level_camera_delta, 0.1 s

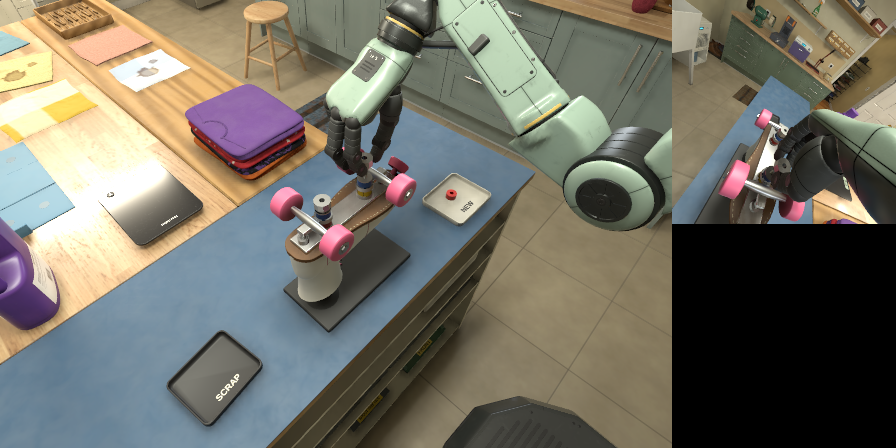R 33 421 487, 0 100 0, -80 0 -59, 17, tips 20 37 148, 31 73 150, 8 74 149, -13 52 68. Camera 704, -2 76 64, 100 3 0

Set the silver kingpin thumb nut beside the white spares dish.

R501491499500507500484t500507498i499496499m500497499r500499500
